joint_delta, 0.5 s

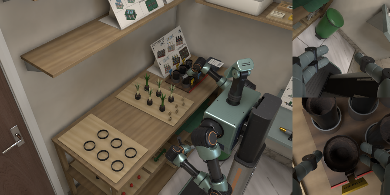R joints 18 40 105 31 -94 117, 566 -447 85, 45 -16 -88, -34 -94 -1, 65, tips 0 -42 145, 12 41 147, -12 41 147. L joints -35 6 138 64 -97 55, 207 51 14, -8 -84 -53, -73 -31 60, 44, tips 0 31 145, 12 -30 147, -12 -30 147. Torso joints 609. Base. Camera -242 1081 1409, 46 -58 -67, -78 -62 0

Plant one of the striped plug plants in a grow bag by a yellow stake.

R521510509514473504494t500504500i500496500m500496500 L500500500500500500501t500500500i500499500m500499500 B500500500
